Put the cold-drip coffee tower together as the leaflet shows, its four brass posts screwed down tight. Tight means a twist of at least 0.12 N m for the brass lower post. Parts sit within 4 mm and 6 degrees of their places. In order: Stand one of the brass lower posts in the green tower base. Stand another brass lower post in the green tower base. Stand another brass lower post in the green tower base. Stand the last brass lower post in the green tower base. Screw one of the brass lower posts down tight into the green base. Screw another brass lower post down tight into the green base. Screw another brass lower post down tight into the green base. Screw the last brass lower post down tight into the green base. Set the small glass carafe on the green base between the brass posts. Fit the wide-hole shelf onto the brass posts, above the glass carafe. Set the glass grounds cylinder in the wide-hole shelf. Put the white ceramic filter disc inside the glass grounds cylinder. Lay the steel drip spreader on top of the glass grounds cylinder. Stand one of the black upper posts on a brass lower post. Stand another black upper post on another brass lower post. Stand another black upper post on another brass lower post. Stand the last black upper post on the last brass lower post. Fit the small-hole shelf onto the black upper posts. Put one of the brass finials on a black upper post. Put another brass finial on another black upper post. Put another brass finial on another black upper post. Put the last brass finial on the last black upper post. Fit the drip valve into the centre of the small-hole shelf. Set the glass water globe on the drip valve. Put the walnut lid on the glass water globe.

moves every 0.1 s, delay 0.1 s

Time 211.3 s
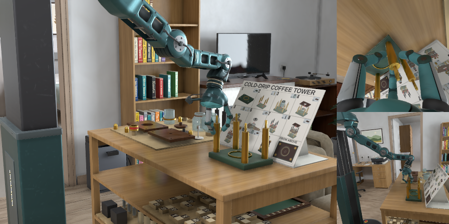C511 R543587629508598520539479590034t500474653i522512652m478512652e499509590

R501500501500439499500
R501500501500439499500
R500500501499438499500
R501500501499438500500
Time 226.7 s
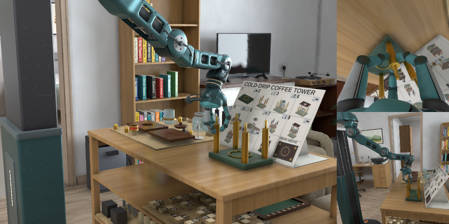C511 R543587629517598512579479558019t500482652i515508651m485509651e501507590

R499499502501562500500i484489490m517488489
R499499502501561500500i484489490m517488489
R500499502501561500500i484489490m517488489
R500499502501561500500i484488489m517488489
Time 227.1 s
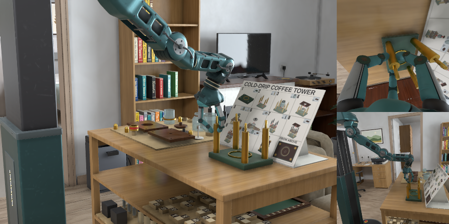C511 R543587629521598494595479476019t500482652i515509651m485509651e499512586

R500499502501561500500i484488489m517488489
R500499502500561500500i484488489m517488489
R501499501500561500500i484488490m517488489
R501499501500557499500i483488489m517487488
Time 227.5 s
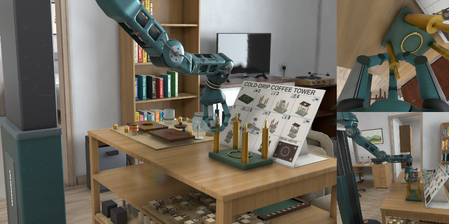C511 R543587629508598481543479412018t500483651i515509651m485509651e496517583

R500499500500551499500i483488489m518487488
R500499500500543499500t500514493i483488489m519486487
R500499499500535499500i483488489m520486487
R499500498500526499500t500512494i483488489m520486487
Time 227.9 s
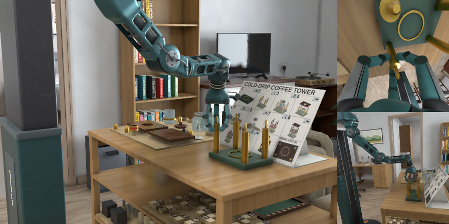C511 R544587630496598480484480403018t500485650i515509651m483510652e493520581

R498500498499519499500t500511495i483488489m522485486
R498500499499510500500i482488489m521485486
R498500499499504500500i482489489m521486486
Ri482489489m521486486
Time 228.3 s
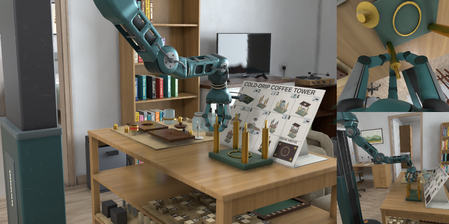C511 R544587630493598481468480407018t500485650i515509651m484509652e493521581

Ri482489489m521486486
Rt500510495m521486486
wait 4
Rt500505498i490495495m512493494
Rt500501500i499500500m501500500
Rt500499500i501500500m499500500
Rt500498500i501500500m498501500
Rt500498499i501500499
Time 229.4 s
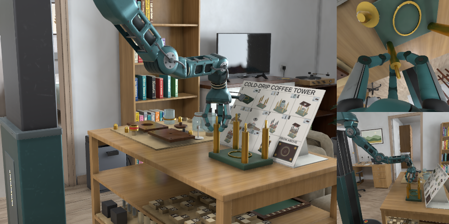C511 R544587630493598481468480408022t500484651i518510652m483510652e492521581

Rt500497500i501501500m497501500
Rt500493501i504502500m496502500
Rt500492501i505503500
Rt500494501i504502500
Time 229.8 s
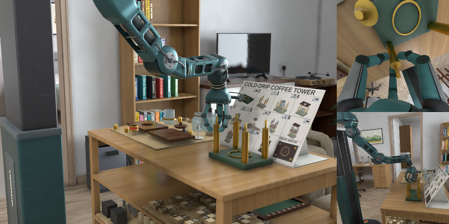C511 R543587630493598481468479408027t500480651i519511652m480511652e492521581

Ri501501501
Rt500499501
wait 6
R500500499
hold
hold
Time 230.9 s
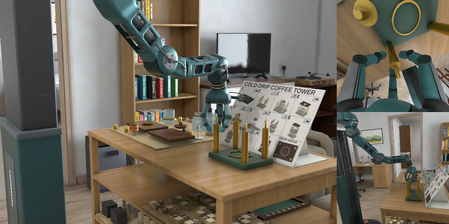C511 R543587629493598480467479408035t500474653i522513653m478513652e492521581

hold
R500494500
R500485500
R500470500
R501458500
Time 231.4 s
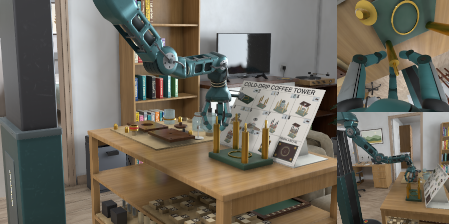C511 R543583629493598481467479408035t500474653i522513653m478513652e492521581

R504449501
R508447501501501500500t500498500i502501500m497501500
R518447502502502499500t500492500i507504500m493504500
R530448502504503499500t500487500i512507500m488507500
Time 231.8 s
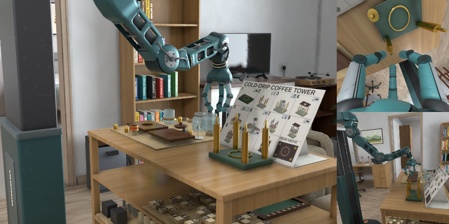C511 R545565630494598482467481408035t500474653i522513653m478513652e494519582

R543448503505504499500t500485500i514508500m486508500
R552448502507505498500m490506500
R555449500507505497500
R552452498507505497500
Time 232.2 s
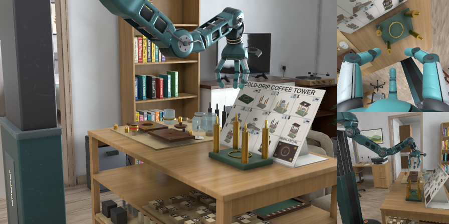C511 R564541631495599491461490409068t500458653i537521653m464521652e510501585

R547458497506504497500
R540466496505503497500
R527480497504502497500
R516491498503502498500
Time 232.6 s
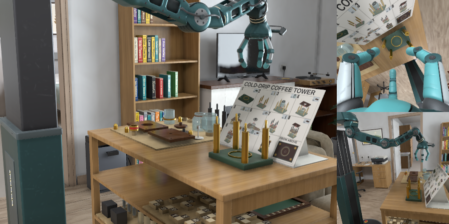C511 R582525630498600498456498410070t500457653i538522653m463522652e520483583

R507498499
hold
hold
hold
B499500504
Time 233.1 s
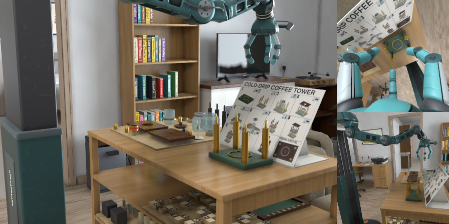C511 R585524629500600500454500411070t500457653i538522653m463522652e521482583

B497500511
B495500520
R498500501 B493500529
B491500537
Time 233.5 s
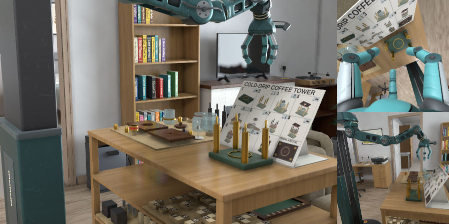C511 R581524634500600500458500409070t500457653i538522653m463522652e517482586

B489500545
R499499501 B488499552
B486499558
R499499501 B484499564
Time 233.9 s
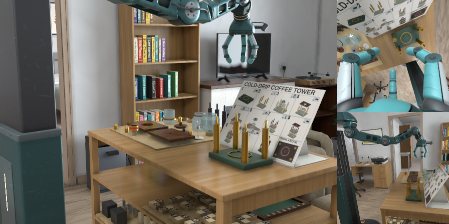C511 R564524648500600500468500405070t500457653i538522653m463522652e508482592

B483499569
R498499500500499499500 B482499575
B481499578
B480498582
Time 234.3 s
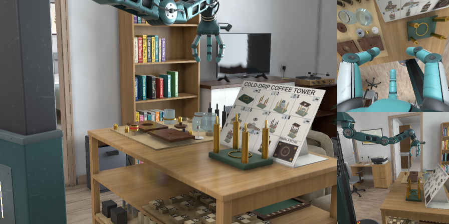C511 R534524668500600500488500401070t500457653i538522653m463522652e489482602

B479498585
B479498586
B479498586
B479498587
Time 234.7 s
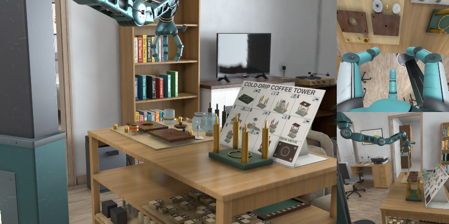C511 R485524685500600500516500401070t500457653i538522653m463522652e457482609

B479498586
B479498585
B480498583
B481498579
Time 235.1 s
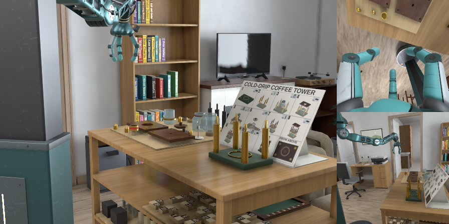C511 R439524688500600500540500408070t500457653i538522653m463522652e431482608

B482498574
B482499570
B484499565
B486499560
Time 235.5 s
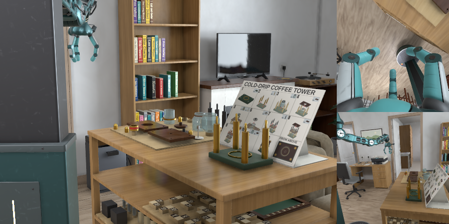C511 R404524682501600500556500417070t500457653i538522653m463522652e414482603

R501500500 B487499554
R501501501 B489499546
B491499538
R502500501 B493499531
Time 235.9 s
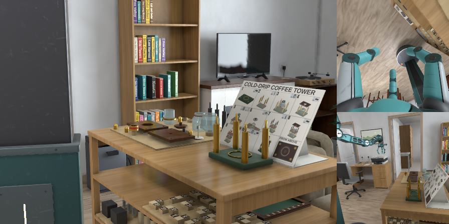C511 R374524671501600500570500428070t500457653i538522653m463522652e396482595

B494499523
B496499514
R502500501 B499499506
B504499502
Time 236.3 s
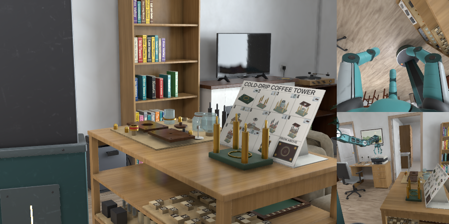C511 R365524667500600500574500432070t500457653i538522653m463522652e393482593

B511499501
R499501502499501500500 B520499501
B528500503
B536500505
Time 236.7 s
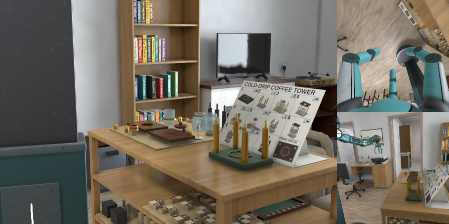C511 R366523672500600500572500431070t500457653i538522653m463522652e392482600

B543500505
B550500504
R500501501 B556500504
B561500504
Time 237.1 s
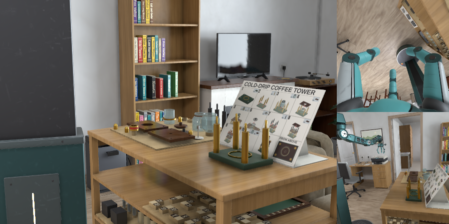C511 R360523690500600500573500431070t500457653i538522653m463522652e386482619

B565501504
B569501504
B572501502
B574501500
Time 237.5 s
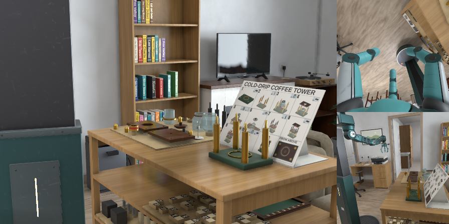C511 R353524713500600500573500432070t500457653i538522653m463522652e380482639

B575501501
B575501500
B574501499
B572500499
